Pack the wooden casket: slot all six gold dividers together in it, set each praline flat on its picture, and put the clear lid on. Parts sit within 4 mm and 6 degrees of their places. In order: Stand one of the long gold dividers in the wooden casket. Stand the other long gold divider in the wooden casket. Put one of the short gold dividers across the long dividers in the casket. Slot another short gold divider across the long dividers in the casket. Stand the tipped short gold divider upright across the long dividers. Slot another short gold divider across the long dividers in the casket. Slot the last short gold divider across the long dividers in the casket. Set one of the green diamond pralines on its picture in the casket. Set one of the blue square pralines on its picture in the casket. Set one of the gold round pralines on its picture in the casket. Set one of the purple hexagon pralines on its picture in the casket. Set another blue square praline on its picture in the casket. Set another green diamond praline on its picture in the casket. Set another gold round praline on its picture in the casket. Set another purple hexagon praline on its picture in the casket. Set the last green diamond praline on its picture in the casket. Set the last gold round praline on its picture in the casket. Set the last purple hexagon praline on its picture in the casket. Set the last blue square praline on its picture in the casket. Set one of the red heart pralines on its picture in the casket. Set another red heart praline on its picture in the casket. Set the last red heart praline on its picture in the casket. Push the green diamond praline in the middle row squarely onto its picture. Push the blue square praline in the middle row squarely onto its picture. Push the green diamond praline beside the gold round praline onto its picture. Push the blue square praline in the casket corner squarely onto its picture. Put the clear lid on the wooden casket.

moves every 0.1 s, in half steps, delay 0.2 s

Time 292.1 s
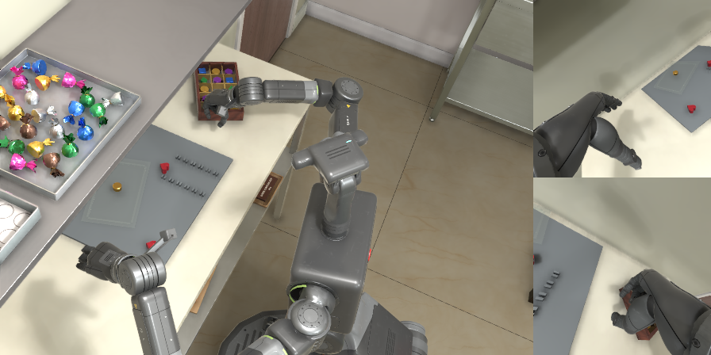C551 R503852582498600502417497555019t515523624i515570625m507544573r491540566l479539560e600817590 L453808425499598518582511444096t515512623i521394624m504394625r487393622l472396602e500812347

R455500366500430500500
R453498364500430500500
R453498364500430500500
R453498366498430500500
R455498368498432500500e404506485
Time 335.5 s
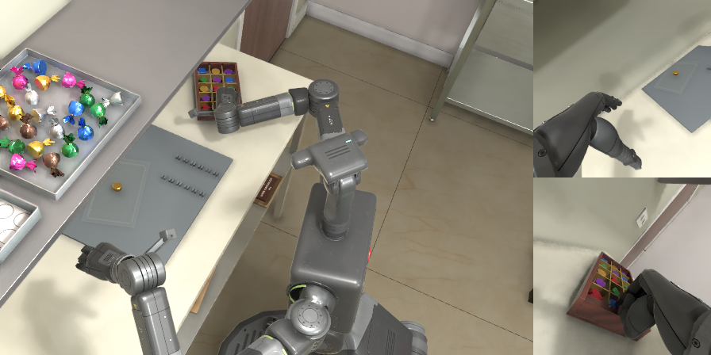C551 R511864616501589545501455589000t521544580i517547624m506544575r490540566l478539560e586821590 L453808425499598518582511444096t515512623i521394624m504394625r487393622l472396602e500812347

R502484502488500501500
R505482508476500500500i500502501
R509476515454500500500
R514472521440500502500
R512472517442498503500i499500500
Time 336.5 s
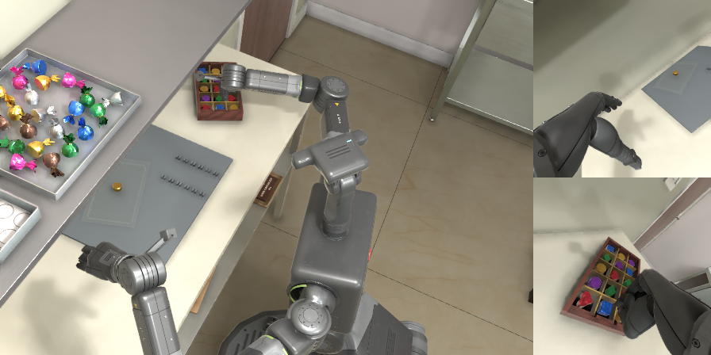C551 R513858619500600500501500600000t521544580i517547624m506544575r490540566l478539560e592817590 L453808425499598518582511444096t515512623i521394624m504394625r487393622l472396602e500812347

hold
hold
R502498500
hold
R504498500
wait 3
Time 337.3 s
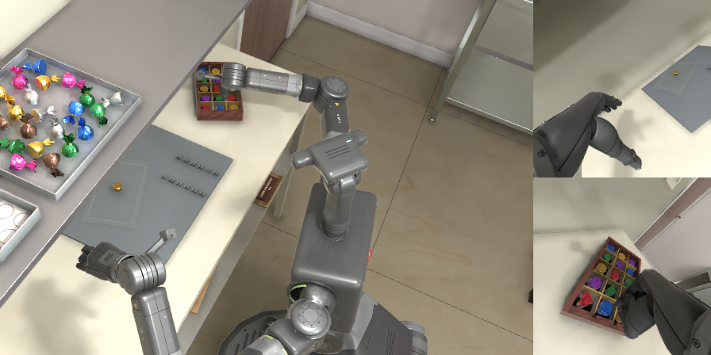C551 R513858619500600500501500600000t521544580i517547624m506544575r490540566l478539560e592817590 L453808425499598518582511444096t515512623i521394624m504394625r487393622l472396602e500812347

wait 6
R500496498
hold
hold
R502498498
hold
hold
hold
hold
hold
R497492508502498500500e494494501
R490486523502494500500e492490501
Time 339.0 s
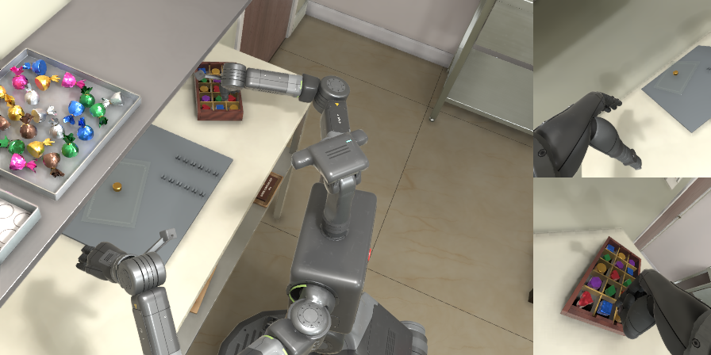C551 R513858619500600500501500600000t521544580i517547624m506544575r490540566l478539560e592817590 L453808425499598518582511444096t515512623i521394624m504394625r487393622l472396602e500812347

R478484546500484500500
R466486567500478500500
R454490593500470500500
R448494605500466500500
R451502601502468500500
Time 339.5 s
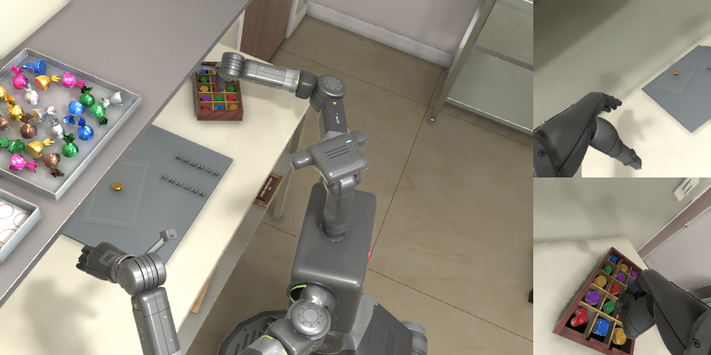C551 R507855632500600500487500599000t521544580i517547624m506544575r490540566l478539560e587816590 L453808425499598518582511444096t515512623i521394624m504394625r487393622l472396602e500812347

R460506586502472500500
R472506561502480502500
R483504538502488502500
R492502517504494502500
hold
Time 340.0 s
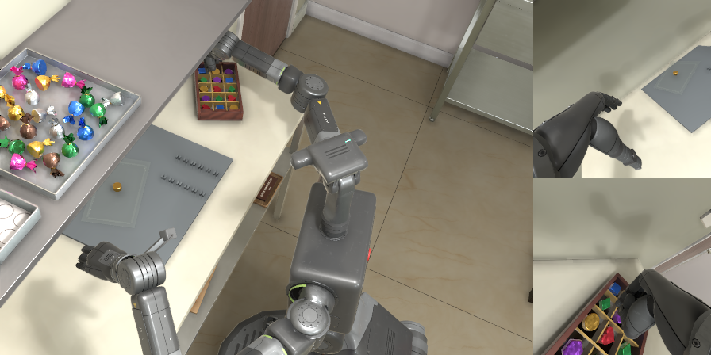C551 R498857651501600499467501594000t521544580i517547624m506544575r490540566l478539560e574816589 L453808425499598518582511444096t515512623i521394624m504394625r487393622l472396602e500812347

hold
hold
hold
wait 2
R502498496506498503500
R501502492515498507500
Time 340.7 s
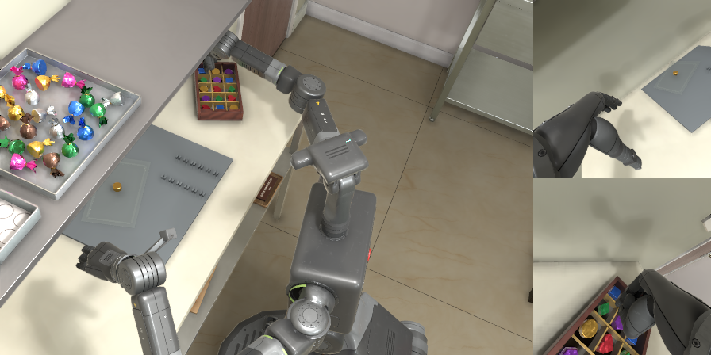C551 R497857652500600501466499594000t521544580i517547624m506544575r490540566l478539560e574816588 L453808425499598518582511444096t515512623i521394624m504394625r487393622l472396602e500812347

R501508486527496512500
R500514480538496515500
R500516478544494518500
R498516478544494520500
R498514482534494515500
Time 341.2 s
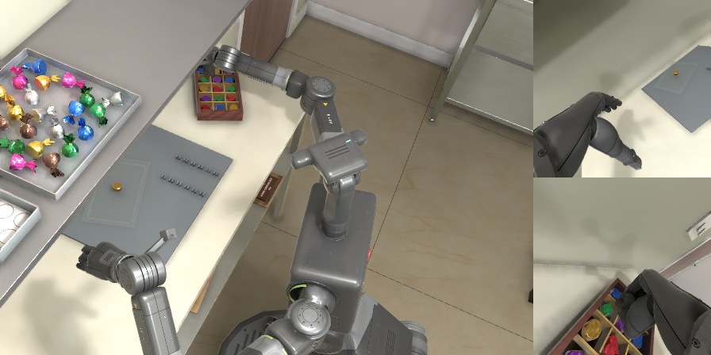C551 R497860650491596525465473590000t521544580i517547624m506544575r490540566l478539560e585819590 L453808425499598518582511444096t515512623i521394624m504394625r487393622l472396602e500812347

R499510486523496510500
R499508492513498505500
R502508498
R502504500
R502502498
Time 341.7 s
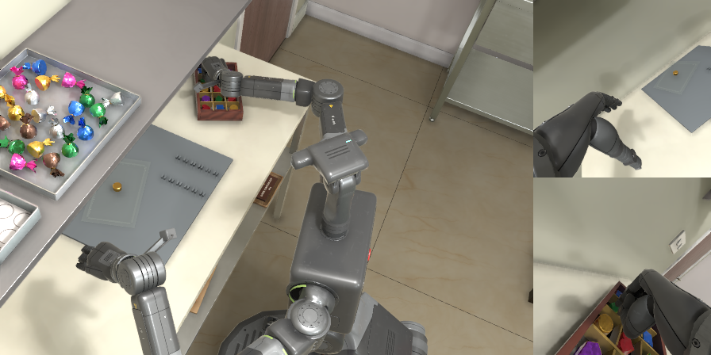C551 R496864649482589542465455582000t521544580i517547624m506544575r490540566l478539560e590821590 L453808425499598518582511444096t515512623i521394624m504394625r487393622l472396602e500812347

hold
R502498498
R502496500500504500500
R502496500500508500500
R500496500500516500500
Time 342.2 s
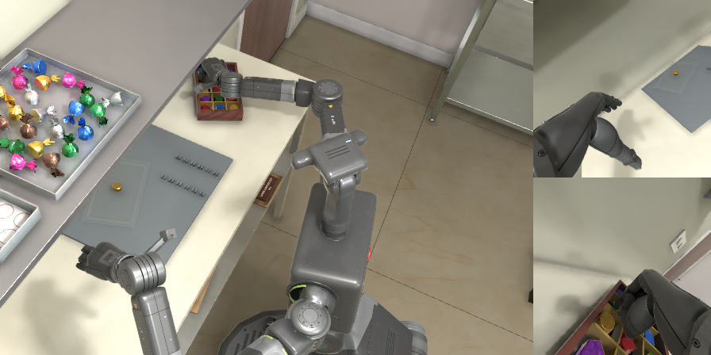C551 R496864649483589541465455582000t521544580i517548624m506544575r490540566l478539560e590821590 L453808425499598518582511444096t515512623i521394624m504394625r487393622l472396602e500812347

R500498500500520500500
R500498498500520500500
R502498498500514500500e478496500
hold
R502494500
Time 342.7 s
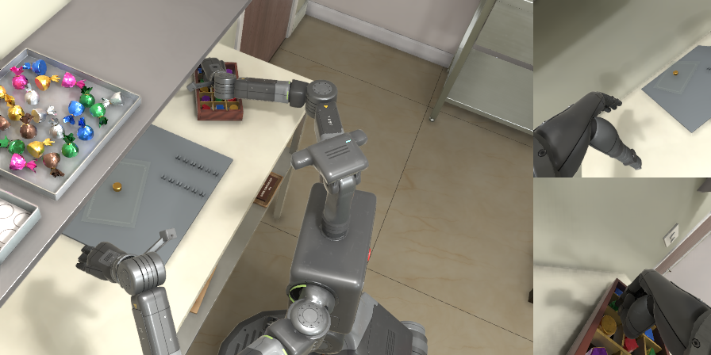C551 R496864649489589543477455587000t521544580i517548625m506544575r490540566l478539560e585821590 L453808425499598518582511444096t515512623i521394624m504394625r487393622l472396602e500812347

R502492500
R502488500
R502484504490502497500
R503480508475502494500
R503474516455502488500
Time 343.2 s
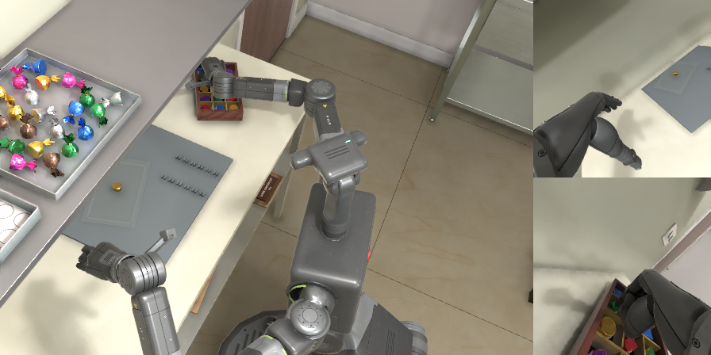C551 R496862650490591539478459589000t521544580i517548624m506544575r490540566l478539560e584821590 L453808425499598518582511444096t515512623i521394624m504394625r487393622l472396602e500812347

R504470520440500486500
R503472516445498487500
R503478508461498492500
R502488502479498494500
R502492500
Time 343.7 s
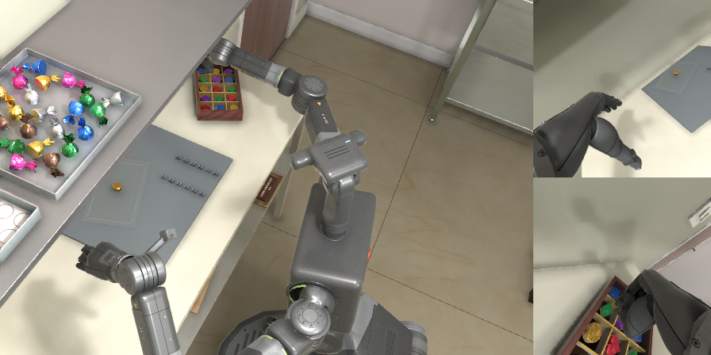C551 R497858652499600503476497597000t521544580i517548624m506544575r490540566l478539560e573817588 L453808425499598518582511444096t515512623i521394624m504394625r487393622l472396602e500812347

hold
hold
hold
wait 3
R502496500504498502500
R500496502510496503500
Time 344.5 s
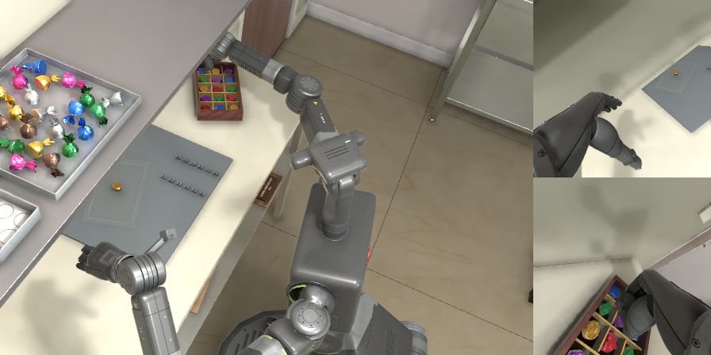C551 R497857652500600499475501597000t521544580i517548624m506544575r490540566l478539560e571816588 L453808425499598518582511444096t515512623i521394624m504394625r487393622l472396602e500812347

R499498508519492506500
R495498513527488508500
R496498516535484511500
R494498517540482514500
R496498518538480517500
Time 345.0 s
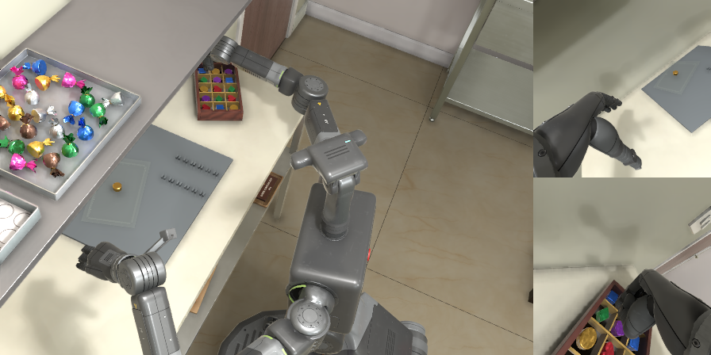C551 R496857655495599516468483593000t521544580i517548624m506544575r490540566l478539560e578818589 L453808425499598518582511444096t515512623i521394624m504394625r487393622l472396602e500812347

R496500516534482515500
R497510514527486513500
R497520508519490510500
R500522504
R500518500
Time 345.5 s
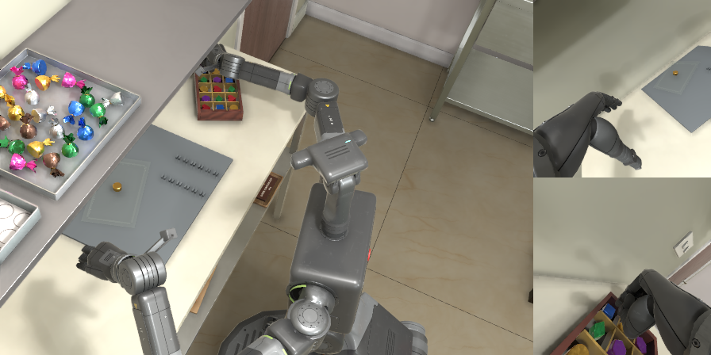C551 R494860661479589540460455580000t521544580i517548624m506544575r490540566l478539560e586821590 L453808425499598518582511444096t515512623i521394624m504394625r487393622l472396602e500812347

R502514498
R502510496
R502506498502500500500
R502502498
hold
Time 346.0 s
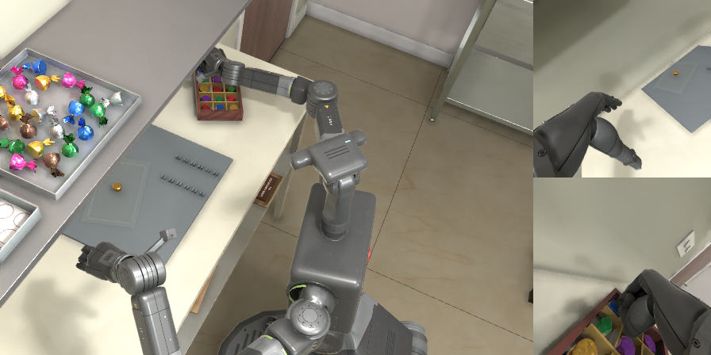C551 R494864661479589541460454579000t521544580i517548624m506544575r490540566l478539560e586822590 L453808425499598518582511444096t515512623i521394624m504394625r487393622l472396602e500813347

hold
R502498498500504500500
R502498498500508500500
R502496496500516500500
R504496496500520500500
R504496496500520500500e482496498
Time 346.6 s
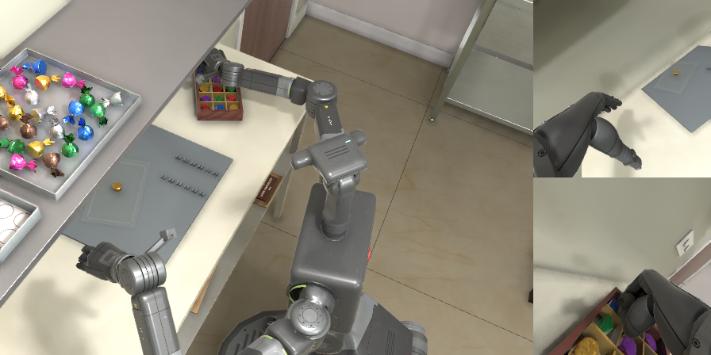C551 R494864661481589542462454581000t521544580i517548625m506544575r490540566l478539560e585822590 L453808425499598518582511444096t515512623i521394624m504394625r487393622l472396602e500812347

R504496496500514500500
hold
hold
R502492498
R502488500498500500500
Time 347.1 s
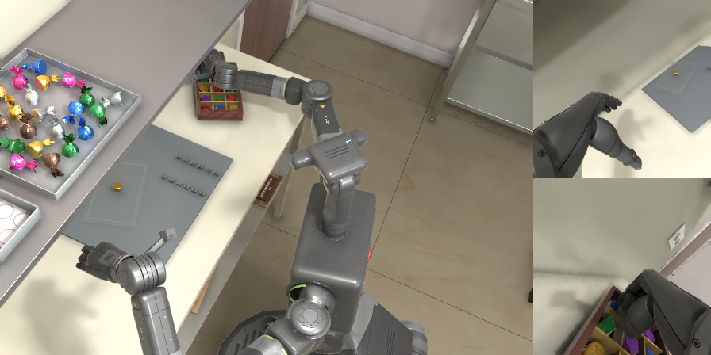C551 R495864660486589543472454584000t521544580i517548624m506544575r490540566l478539560e582822590 L453808425499598518582511444096t515512623i521394624m504394625r487393622l472396602e500812347

R502484504490502497500
R503482508477502492500
R503476512463500487500
R503472516452500484500
R501472516450500485500
